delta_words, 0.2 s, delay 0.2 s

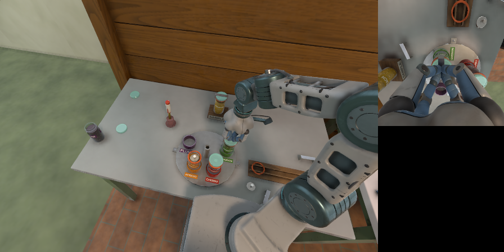R 181 610 375, 0 100 1, -85 0 -53, 3, tips 0 -10 159, 12 0 159, 0 11 159, -11 0 159. Base. Camera 757, 0 82 57, 100 0 0

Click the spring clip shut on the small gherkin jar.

R down 16 near 1 tipnear 1 close 3t500514493i480500489m500480489r520500489 B500500500
